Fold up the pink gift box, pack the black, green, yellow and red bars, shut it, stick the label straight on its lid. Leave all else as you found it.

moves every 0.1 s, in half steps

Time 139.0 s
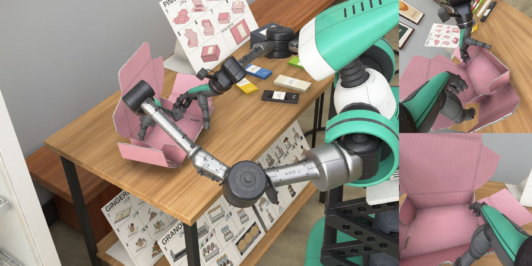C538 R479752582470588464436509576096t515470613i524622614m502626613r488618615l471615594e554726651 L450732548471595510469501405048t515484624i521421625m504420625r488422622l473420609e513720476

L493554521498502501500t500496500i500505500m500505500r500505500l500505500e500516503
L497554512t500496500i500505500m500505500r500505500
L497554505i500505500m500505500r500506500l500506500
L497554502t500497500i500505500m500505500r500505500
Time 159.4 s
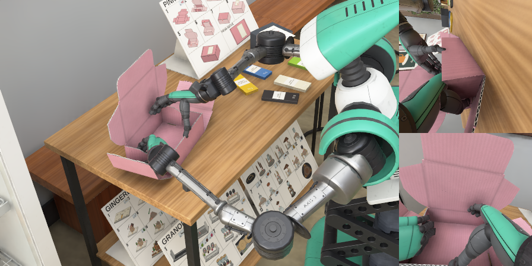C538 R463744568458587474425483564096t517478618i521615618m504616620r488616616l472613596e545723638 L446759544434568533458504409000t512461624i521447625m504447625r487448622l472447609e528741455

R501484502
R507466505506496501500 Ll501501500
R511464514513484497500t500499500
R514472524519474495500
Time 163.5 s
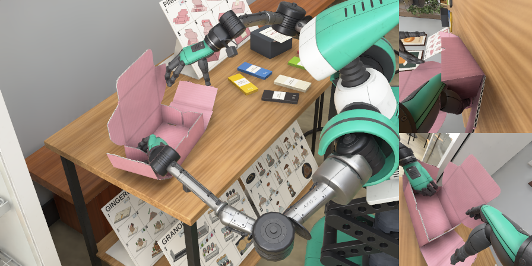C538 R479724592481598506403482482096t515488623i521606624m504607625r488607621l472603603e561708658 L446759544433566533458503409000t513460624i521447625m503447625r487448622l472447609e528741454

L494514499503502507500
hold
L496516501504500505500
L496516501
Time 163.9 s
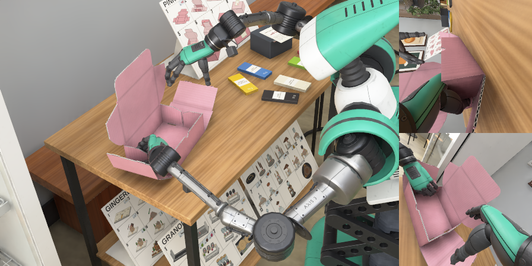C538 R479724592481598506403482482096t515488623i521606624m504607625r488607621l472603603e561708658 L446758544432566534458504409000t513460624i521447625m503447625r487448622l472447609e528741454

hold
hold
R503510520501486504500t500501500i500498501m500499500r500498500l500501500
R511518542502474509500t500506502i500494502m500498501r500496500l500499501
R517522556500470510500t500503501i500497501m500496500
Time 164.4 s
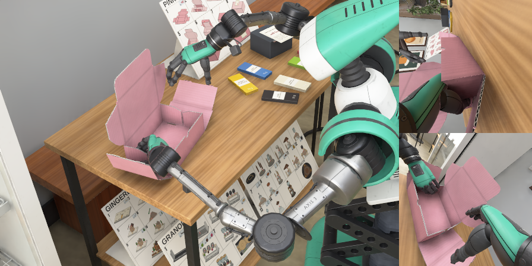C538 R480725596477597505406479472096t515490624i521603625m504606625r488605621l472603603e566711663 L446758544432566534458504409000t513460624i521447625m503447625r487448622l472447609e528741454

R515520554500468510500t500504501i500499500r500497500
R516520552500468510500i500499500m500496500r500497500l500499501
R516520552500470510500t500507501m500499500r500496500l500498501
R514520553500470510500t500501500i500504499m500498500 Lt503482493r501504498l501501500
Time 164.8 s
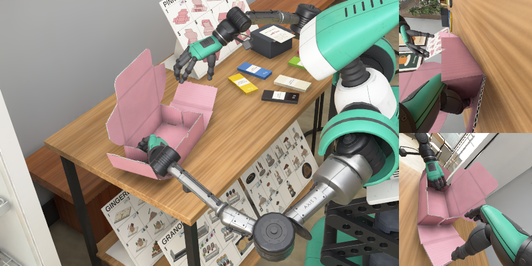C538 R484729607469595499417472452089t515495625i521597627m504601625r488600621l472600605e580717672 L446758544432566534458504409000t513460624i521447625m503447625r487448622l472447609e528741454

R514520553500468513500t500502500i500503499m500495500r500496500l500498501
R514520553500468513500m500495500l500498501
R514520553500470510500t499503499i500498499m500495500r500496500
R514520553500470510500i500497499m500497500l500498501
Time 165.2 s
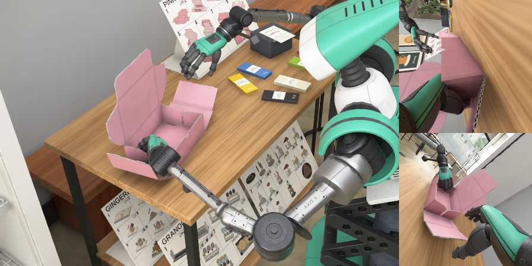C538 R487733618461592490433465435085t515498625i521598626m504596625r488596621l472597606e593721676 L446758544432566534458504409000t513460623i521447625m503447625r488448622l473447609e528741454

R514524553500470510500t500503499i500497499m500496500r500496500l500498501
R515532554502476509500t500503500i500495500l500497501
R517544553501484504500t500507501i500497501r499497500l500497501
R514562540t500514501i500493501m500496500l500498501
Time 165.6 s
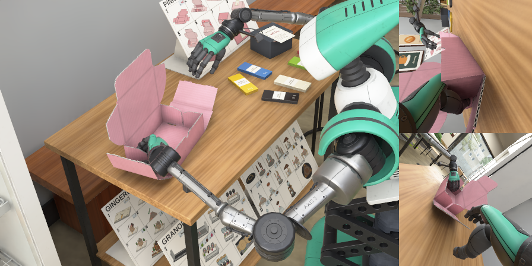C538 R491738628458589484447461425077t515501624i521594625m504593625r488593621l472594607e601724677 L446758544432566534458504409000t513460623i521447625m503447625r488448622l473447609e528741454

R506572523t500502500i500499500m500499500e525502503
R502550509t500504500i500497500m500498500
R500518503t500493499i500501499m500501500
hold
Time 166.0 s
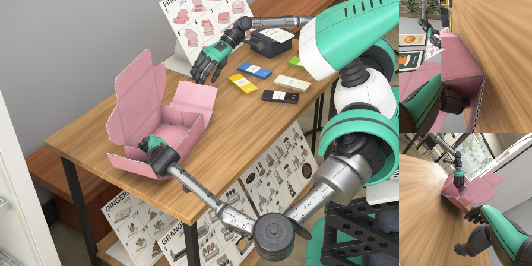C538 R493749633458589483448461424067t515508625i521590626m504590625r487591621l472593608e604724677 L446758544432566534458504409000t513460623i521447625m503447625r488448622l473447609e528741454

Rt500495500
hold
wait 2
R498500497
hold
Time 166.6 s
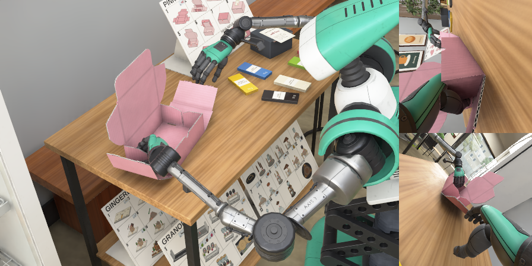C538 R493749633458589483448461424073t515503625i521591625m504591625r487591621l472593608e604724677 L446758544432566534458504409000t513460623i521447625m503447625r488448622l473447609e528741454

R497500500
hold
hold
R487506477501500502500i500498500r500497500l500497501
R477508455500500503500t500507500i500495500m500498500r500496500
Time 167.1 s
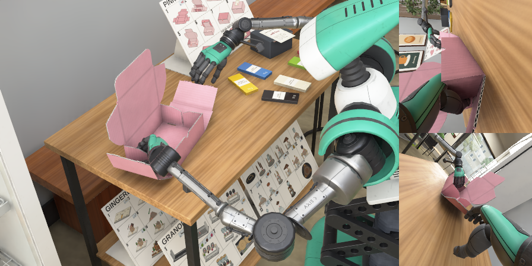C538 R492749631457589484448461424073t515503625i521590625m504591625r487590621l472592608e603725677 L446758544432566534458504409000t513460623i521447625m503447625r488448622l473447609e528741454

R472502443497498502500t500501500i500497500l500499500 Lt502483494m501505498r500503499
R471494441496496501500t500504500i500497500m500499500l500499500
R468488438496496501500t500500499i500501500m500499500
R466482438495494504500i501500500
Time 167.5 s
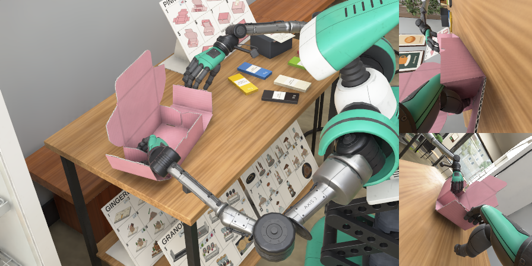C538 R485746618455587479451457424065t515507624i521587625m503588625r487587621l472589609e595727676 L446759544432565534458504409000t513460624i521447626m504448625r487449622l473448609e528741454

R466480438495494504500
R467480442495494504500t500503500i500498500m501497500r500497500l500497500
R470484450497494502500t500506500i500497500m501499500e458498485
R475490459498496501500t500511500i500494500m500498500r500495500l500496500
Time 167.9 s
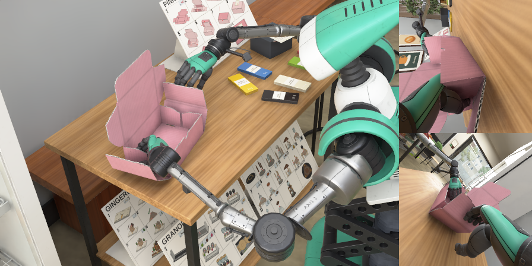C538 R479742606455585475456454423059t515511624i521583625m504586625r487585621l473586609e585728673 L446759544432565534458504409000t513460624i521447626m504448625r487449622l473448609e528741454

R477490462500496503500t501520499i500490500m500495500
R476494463501494502500t501520497i500489499m500493499r500495500l500496500
R477496468t502522495i500487498m500491499
R482498474501498502500t499491502i500501501m500499501l500497500
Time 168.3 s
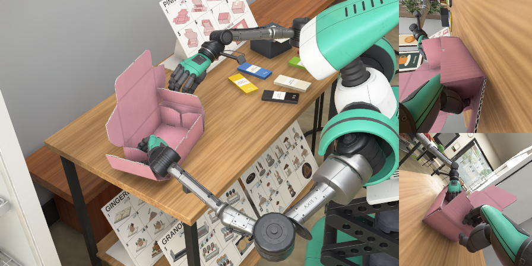C538 R474740599454585474458454422023t517535621i521569624m504577624r487580621l473582609e577728669 L446759544432565534458504409000t513460624i521447626m504448625r487449622l473448609e529741454

R487500477500498503500t499486503i500505501r500497500l500497500
R487500477t499487503i500504501m500497501r500495500l500495500
R485500478500498500500
R487500480501496502500i500501501
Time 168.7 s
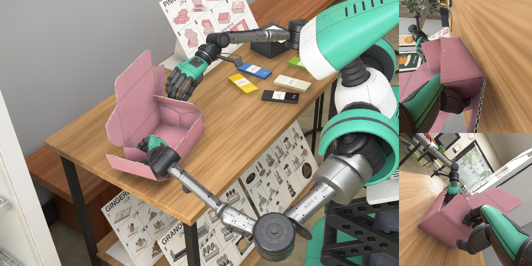C538 R472740594454585473460453421038t515520624i521571625m504575625r487575621l472577609e573728667 L446759544432565534458504409000t513460624i521447626m504448625r487449622l473448609e529741454

R490502488i500503501
Ri500505501
Ri500506501
Ri500507501
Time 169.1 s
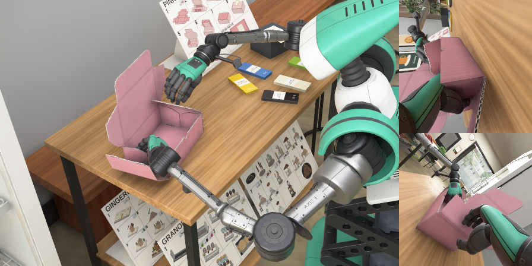C538 R471740593453584473461453421037t515520625i521570625m504574625r487575621l472577609e572729666 L446759544432565534458504409000t513460624i521447626m504448625r487449622l473448609e529741454

R495504497t500501500m500499500r500499500l500499500
R486512483500498500500i501507501
R478524469502496499500t500499500i501508501m500501500r500501500l500501500e475502484
R477536468507496497500i501508501m500502500
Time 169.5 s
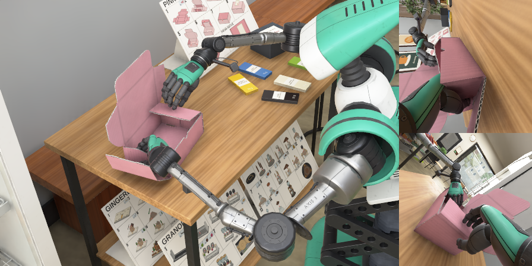C538 R469741590454584472463453420039t515520625i521575626m504573625r487574621l472576609e569729665 L446759544432565534458504409000t513460624i521447626m504448625r487449622l473448609e529741454

R481540477513498494500
R490528488
Ri500499500
Ri500498500
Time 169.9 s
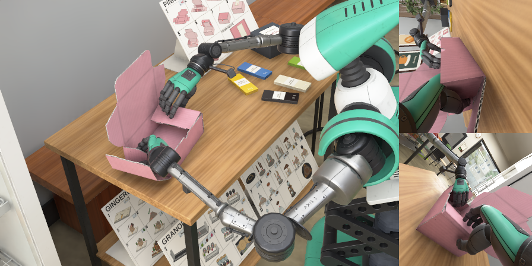C538 R467746587456587477463458417044t515519625i521580626m504575625r487575621l472577609e566729662 L446759544432565534458504409000t513460624i521447626m504448625r487449622l473448609e528741454

Ri500497499
R497504500502498499500i500496499
hold
Ri500496500
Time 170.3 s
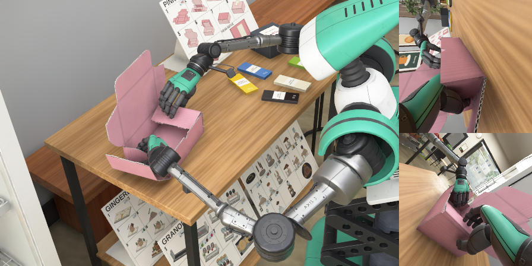C538 R467747587456587477463459417044t515518625i521578625m504575625r487575621l472577609e565729662 L446759544432565534458504409000t513460624i521447626m504448625r487449622l473448609e528741454

Ri500495500
R497506500503500498500t500502500i500499500r500497500l500497500
R497516500515500493500t501509498i500497499m500498499r500496500l500496500
R497524500524500488500t501509499
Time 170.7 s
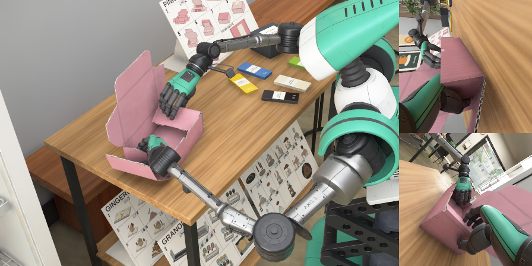C538 R467748587459590483462466414039t515522624i521577625m504574625r487572621l472574609e564728661 L446759544432565534458504409000t513460624i521447626m504448625r487449622l473448609e528741454

R497524500524500488500t500506499i500495500m500498500r500498500l500498500
R498524501521502491500
R500522503516502495500i500496500m500498500r500498500l500498500
R501522504513500494500t501503500m500498500l500498500
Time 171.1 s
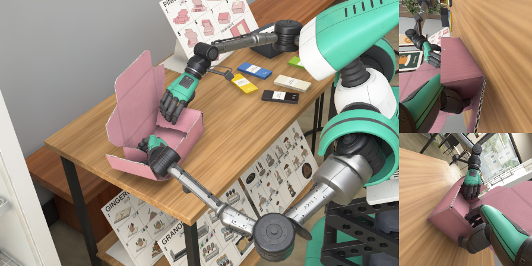C538 R468753588464593496460481411032t515526623i521573625m504572625r487570621l472572609e561724659 L446759544432565534458504409000t513460624i521447626m504448625r487449622l473448609e528741454

R502524506515498493500t501504500m500498500r500498500l500498500
R501526507517498492500t500504500i500497500m500498500r500498500l500498500
R499516506t500504500i500496500m500497500r500498500l500498500
Rt500505499i500495500m500496500r500499500l500498500
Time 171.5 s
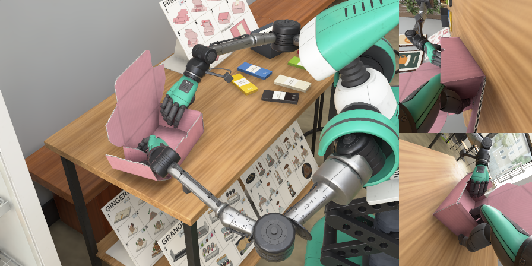C538 R469756589467595503460490409026t515531623i521572625m504571625r487568621l472570609e560723658 L446759544432565534458504409000t513460624i521447626m504448625r487449622l473448609e528741454

Rt500506498i500494499m500495499l500497500
Rt500506498i500493499m500495499
R497502500t501506499i500493499m500494499r500499500l500498500
Rt501507499i499493499
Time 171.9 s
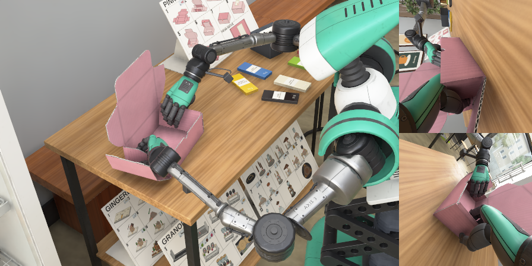C538 R469756589468595503460490409021t515533623i521569625m504568625r487568621l472567609e559723657 L446759544432565534458504409000t513460624i521447626m504448625r487449622l473448609e528741454

Rt501509498i499492499m500495499r500499500l501498500
Rt501511496i500492498m500494498r500499500
Rt501512496i500491498m500493498r501498500l500498500
Rt501513495i500490497
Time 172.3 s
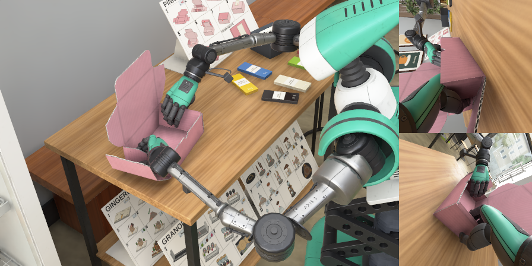C538 R469756589468595504460490409018t515535623i521568625m504568625r487567621l473565609e559723658 L446759544432565534458504409000t513460624i521447626m504448625r487449622l473448609e528741454

Rt501512496i500491498
Rt501510497i500492498
R498500501t501506499i499495499m501495499 Lt501483493i499511495m500505497
R500502503t500504499m501496499
R500504503i500496499r499499500
R500504503m500496499
hold
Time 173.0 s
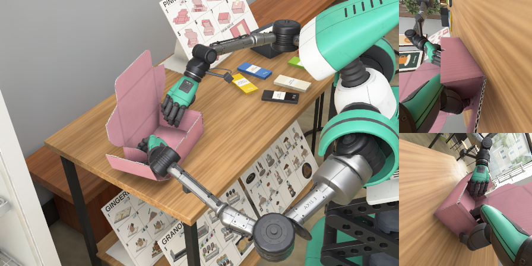C538 R469756589468595503460490409019t516534623i521569625m504568626r487566622l472564609e560723658 L446759544432565534458504409000t512460624i521447625m504448625r487449622l473448609e528741454

Rt501504499
Rt501503499
Ri500496499
hold
Rt500503499 L498510501501502502500
Rt500504499
Rt500505499i499495499 L498508501
L498508501501500502500
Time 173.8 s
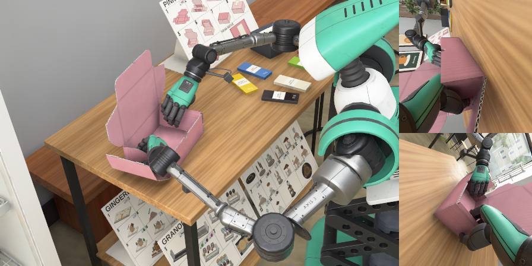C538 R469756589468595503460490409019t516534623i521569625m504568626r487566622l472564609e560723658 L446759544433566534458504409000t512460624i521447625m504448625r487449622l473448609e528741454

L498508501
Rt501504499
Ri500496499
Rt500503499
L498506501
L498504501
hold
Rt500504499 L498502501
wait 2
Rt501509497i500493499m500494498r501498499
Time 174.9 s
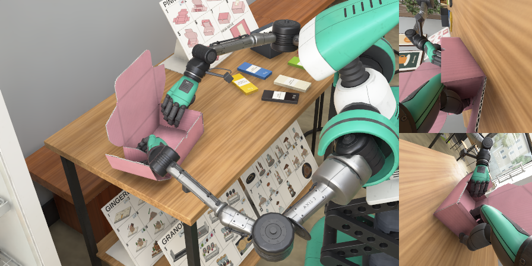C538 R469756589468595503460490409019t515534623i521569625m504567626r487566622l472564609e560723658 L446759544433566533458504409000t512460624i521447625m504448625r487449622l473448609e528741454

R500502503t502520493i500488497m500492497r501497499
Rt503528487i499483495m500489496r501496499
hold
R500498500498500501500t504526488i499484495m501489496r500496499l500499500
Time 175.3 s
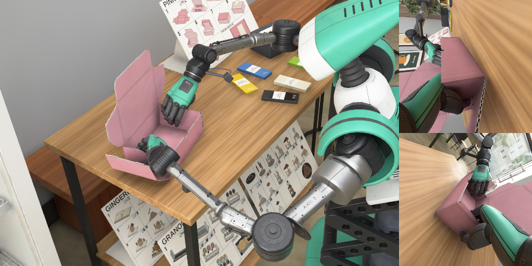C538 R469757590468595504460490409012t515539621i521565625m504565625r488565621l472564609e560723658 L446759544433566533458504409000t512460624i521447625m504448625r487449622l473448609e528741454

Rm501489496r500496499l500498500
Ri500485495
R499498498r500496499l501498500
hold
hold
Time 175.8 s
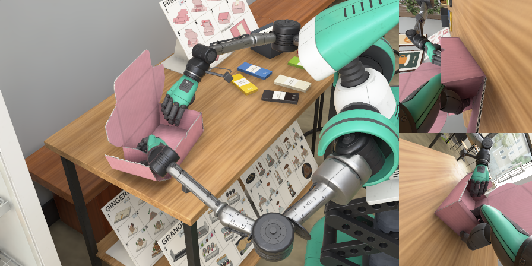C538 R469756590468595503460489409011t515539622i521564625m504564625r488564621l472563609e560723658 L446758544433566534458504409000t512460624i521447625m504448625r487449622l473448609e528741454

R500496497
hold
R499496498
R500494500
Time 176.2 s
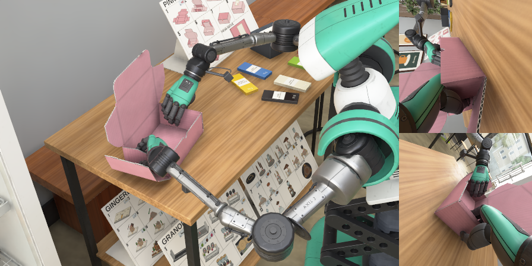C538 R469756590468595503461490409011t515539622i521564625m504564625r487564621l473563609e560723658 L446758544433566534458504409000t512460624i521447625m504448625r487449622l473448609e528741454

hold
R500496500
R500496500
hold
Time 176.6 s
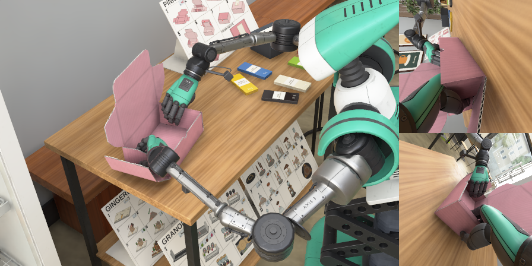C538 R469755589468595503461490409010t515539622i521564625m504564625r487564621l473563609e560723658 L446758544433566534458504409000t512460624i521447625m504448625r487449622l473448609e528741454

hold
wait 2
R499496498
hold
R500494500t505524489r500495499l499498500
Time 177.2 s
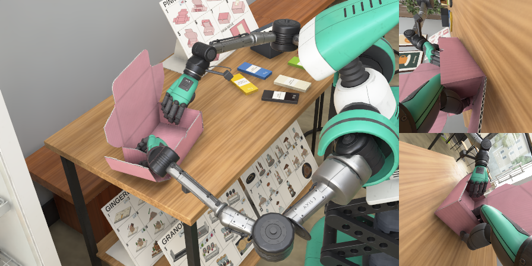C538 R469755589468595503461490409010t515539622i521564625m504564625r487564621l473563609e560723658 L446758544433566534458504409000t512460624i521446625m504448625r487449621l473448609e528741454

R500494500
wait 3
Rt505523489i499487495r501494498
hold
hold
R500496500
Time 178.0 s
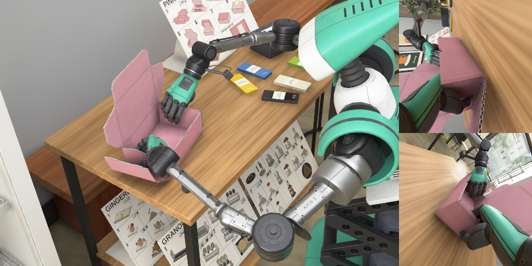C538 R469754589468595503461490409010t516539622i521564625m504564625r488564622l472563610e560723658 L446758544432565534458504409000t512460624i521446625m504448625r487449621l473448609e528741454

R500494500
R500492500
hold
R498496501
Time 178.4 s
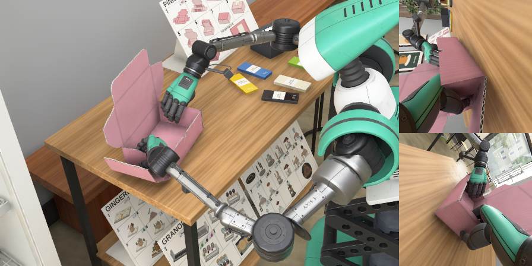C538 R469753589468595503461490409010t516539622i521564625m504564625r488564622l472563610e560722658 L446758544432565534458504409000t512460624i521446625m504448625r487449621l473448609e528741454

R498496501
R500496500
hold
hold
R500500500t504520492i499489497l501498499
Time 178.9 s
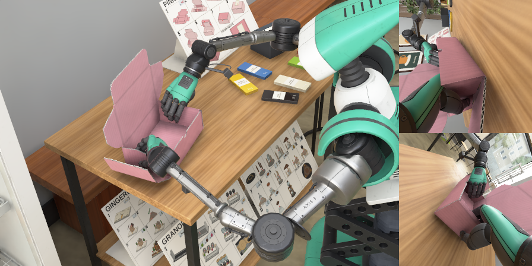C538 R469753589468595503461490409010t516539622i521564624m504564625r488564622l472564610e560722658 L446758544432565534458504409000t512460624i521446625m504448625r487449621l473448609e528741454

R503508500497504515500t504516494i499491498m500492497r500495498
R503516500494508528500t504513495i500493498m500493497l500497499
R503520500493508533500t503512496i500494498r500496498l500498499
R503520500495508535500t503511496i500496498m500494497
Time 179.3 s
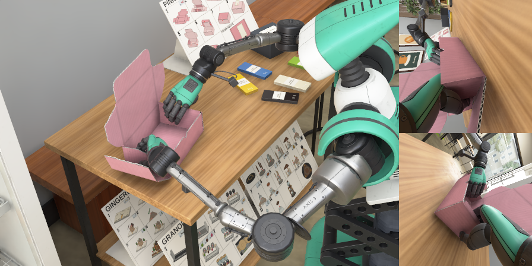C538 R469755590454589502460481410011t516537622i521563625m504563625r487564621l472564609e565725662 L446758544432566534458504409000t512460624i521447625m504448625r487449621l473448609e528741454

R503520500496510534500t502511497i500497499m500495498r500497499
R502520499495508532500t502510497i500498500l500498500
R497522500496504521500i500499500m500496498
R496522501499502508500t503510497l502497499
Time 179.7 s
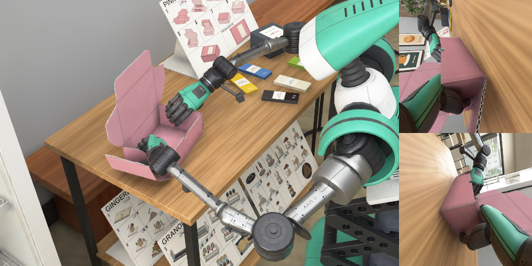C538 R469757589436577502461470413013t515536623i521563625m504564625r487565622l471567610e571730665 L446759544432566533459503409000t512460624i521447625m504448625r487449622l473448609e528741455

R493524501t504510497l503495499
R493526501l502496499
R493530501t502512496i499495498m500496499r501497499l501498500
hold
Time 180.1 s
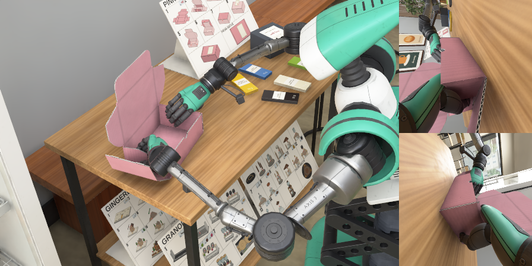C538 R468758589435576502462470413012t515536623i521562624m504563625r487565622l471568609e571731665 L446759544432566533459503409000t512460624i521447625m504448625r487449621l473448609e528741455

R493530501
hold
Ri500498500
Rt503511497
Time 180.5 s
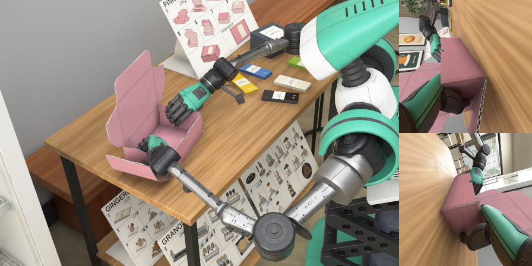C538 R468758589435576502461470413011t514536622i521561624m504562625r488565622l471568610e571731665 L446759544432566533459503409000t512460624i521447625m504448625r487449621l473448609e528741455

Rt503510497
R491534502t503509497m500498499r500498499
R491538502t502509498i500499500
R491540502t502508498
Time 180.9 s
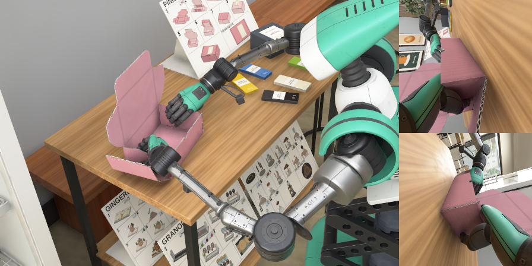C538 R468758589435576502461469413010t513536622i521560624m504562624r487565621l471568610e571731665 L446758544432566533459503409000t512460624i521447625m504448625r487449621l473448609e528741454

R491542502r500499500
R491542502m500499500
R491542502i500501500
R491542502t504507498r500499500
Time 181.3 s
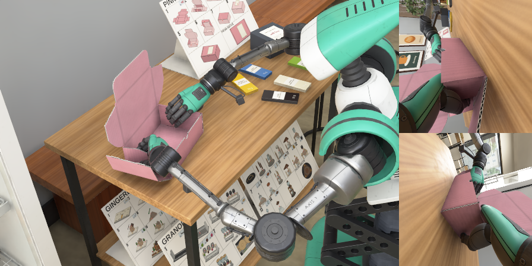C538 R468758589436577502461469413010t512536622i521560624m504561624r488564621l472568610e570731665 L446758544432565534458504409000t512460624i521447625m504448625r487449621l473448609e528741454

R491542502
R491544502
Rr500499500
R493546503
hold
Rr500499500
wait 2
R491540502t505511497i500498499r500498499
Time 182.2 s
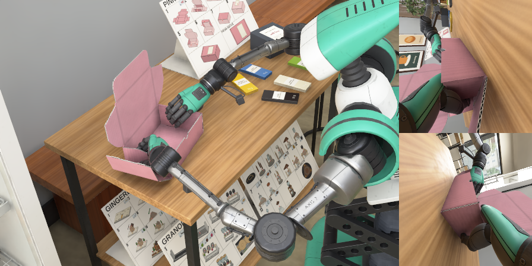C538 R468759589436577501461469414011t512535622i521561624m504561624r487563622l472568610e570731665 L446758544432565534458504409000t512460624i521447625m504448625r487449621l473448609e528741454

R491530502m500499500
R491522502t505512497
R491514502
R491510502
